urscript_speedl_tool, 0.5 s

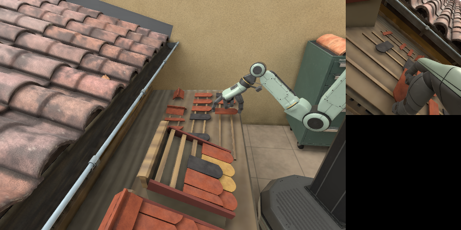R 263 594 881, 1 100 0, -99 1 14, 73, tips 18 6 148, 27 50 76, 5 146 146, -13 45 71. Base. Camera 1468, -6 55 83, 99 10 0

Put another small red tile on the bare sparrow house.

speedl(in_tool([0.130, 0.019, -0.107, -0.32, -0.01, 0.01]), a=5)
rq_move(129)
set_thumb([0.000, 0.000, 0.000])
set_index([0.000, 0.000, 0.000])
set_middle([0.000, 0.000, 0.000])
set_ring([0.000, 0.000, 0.000])
set_base([0.000, 0.000, 0.000])
